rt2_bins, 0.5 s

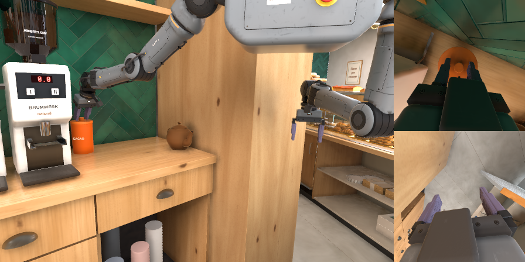R 424 -112 132, 0 0 -100, 0 -100 0, 94. L 300 945 182, 17 47 -87, 94 -33 0, 42. Base. Camera -698 37 346, 94 29 -18, 29 -96 2

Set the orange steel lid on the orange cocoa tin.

0 128 128 128 128 128 128 0 122 110 167 128 128 128 0 128 128 128
